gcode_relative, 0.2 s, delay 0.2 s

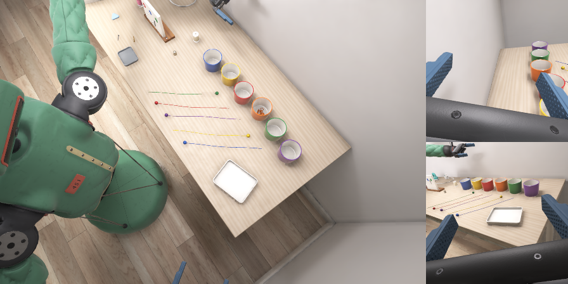R 636 -153 1025, 5 100 -7, 100 -4 4, 110. L 489 718 1042, 88 -48 -7, -47 -80 -37, 110. Camera 628 -24 1781, -10 29 -95, 95 31 -1

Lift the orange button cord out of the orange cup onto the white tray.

T2 G91 G1 X5.6 Y-17.4 Z-6.6 A0.0 B1.6 C1.5 S91.0
